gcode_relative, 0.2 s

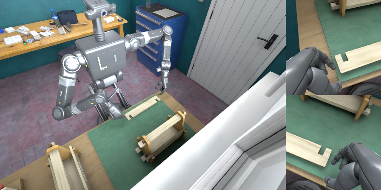R 327 -80 52, -25 37 -89, 97 3 -26, 19, tips 15 24 124, 16 70 125, 7 44 74, -10 40 66, -22 39 59. L 319 271 48, -21 -50 -84, -97 -3 26, 18, tips 15 -24 124, 15 -70 125, 6 -43 74, -10 -40 66, -21 -39 59. Base. Camera 853 -284 880, -52 39 -75, 59 81 1

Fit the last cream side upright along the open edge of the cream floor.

T1 G91 G1 X0.0 Y0.1 Z-9.5 A4.8 B0.0 C-1.2 S18.2
T2 G91 G1 X-0.4 Y-3.7 Z-10.9 A0.0 B0.0 C0.0 S18.6
